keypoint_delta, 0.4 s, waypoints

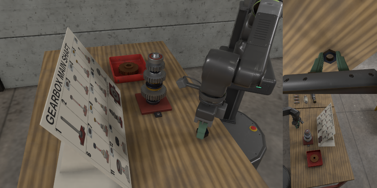R 193 506 476, 0 100 0, 45 0 90, 31. Base. Camera 537, 1 61 79, 100 -2 0

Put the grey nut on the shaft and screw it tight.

R442363565514501528487500473
